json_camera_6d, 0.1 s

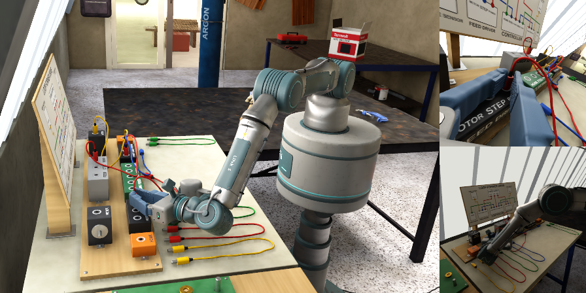R -221 130 1178, -84 -17 52, 55 -30 78, 11. Base. Camera 655, 7 -92 -38
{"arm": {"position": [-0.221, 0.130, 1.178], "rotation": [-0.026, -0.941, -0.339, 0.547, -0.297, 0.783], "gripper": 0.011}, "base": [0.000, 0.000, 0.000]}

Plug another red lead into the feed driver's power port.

{"arm": {"position": [-0.221, 0.135, 1.181], "rotation": [-0.024, -0.942, -0.335, 0.545, -0.293, 0.785], "gripper": 0.000}, "base": [0.000, 0.000, 0.000]}
